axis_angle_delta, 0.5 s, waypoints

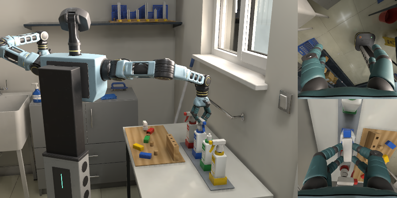R 249 -642 234, 0 0 -100, -56 83 0, 16, tips 19 -16 130, 19 16 130, -19 17 130, -19 -15 130. L 341 410 436, 0 0 -100, 0 -100 0, 112, tips 19 66 131, 19 -66 131, -19 -66 131, -19 66 131. Base. Camera -1424 -888 840, 91 30 -28, 31 -95 0

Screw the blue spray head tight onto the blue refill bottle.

right position: 0.1 0.0 -0.1; rotation: 0.00 0.00 -1.00 66.2; gripper: 0.1; thumb: 0.0 1.4 -0.6; index: 0.0 -2.3 -1.1; middle: 0.0 -2.4 -1.1; ring: 0.0 2.3 -1.1
left position: 0.0 0.0 0.0; rotation: -0.82 0.49 0.31 0.1
